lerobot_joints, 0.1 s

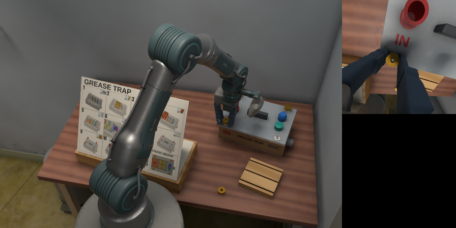R joints 54 34 105 0 41 164, 345 -439 137, 0 0 -100, -62 -79 0, 27. Torso joints 248. Base. Camera -573 -78 1197, 69 -10 -72, -20 -98 -6
{"j1.pos": 54.4, "j2.pos": 33.6, "j3.pos": 104.7, "j4.pos": 0.0, "j5.pos": 41.4, "j6.pos": 163.8, "grip.pos": 30, "t1.pos": 248.5, "forward.pos": 0.0, "left.pos": 0.0, "turn_left.pos": 0.0}

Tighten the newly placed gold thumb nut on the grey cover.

{"j1.pos": 54.5, "j2.pos": 33.7, "j3.pos": 104.6, "j4.pos": 0.0, "j5.pos": 41.5, "j6.pos": 163.6, "grip.pos": 26, "t1.pos": 248.5, "forward.pos": 0.0, "left.pos": 0.0, "turn_left.pos": 0.0}
